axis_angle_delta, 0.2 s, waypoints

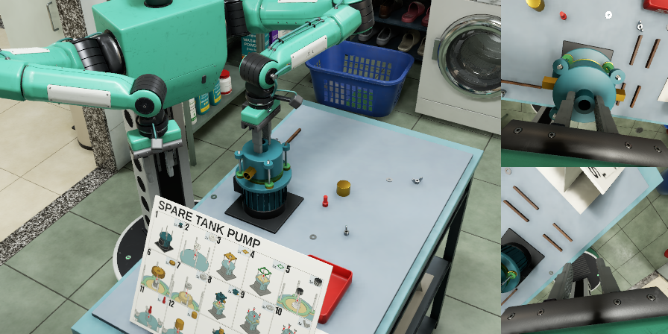R 520 -264 259, -1 -1 -100, -17 -98 1, 38. L 528 16 225, 1 0 -100, 41 -91 0, 31. Base. Camera 1564 -676 1123, -67 42 -61, 56 83 -4

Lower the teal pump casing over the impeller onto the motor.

right position: 0.0 0.0 0.0
left position: -0.1 0.0 -0.7; rotation: 0.09 0.92 0.38 0.1; gripper: 2.1
base: 0.0 0.0 0.0
